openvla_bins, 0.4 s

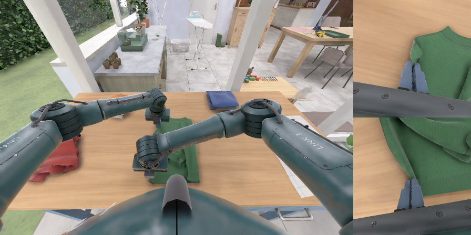R -95 211 515, -10 60 79, 100 6 8, 2. L -96 41 685, -9 57 82, 100 6 6, 4. Base. Head 0 45. Camera 1365, 0 -71 -70

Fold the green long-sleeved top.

139 120 120 128 113 143 6 141 120 120 129 113 143 0 128 128 128 128 128
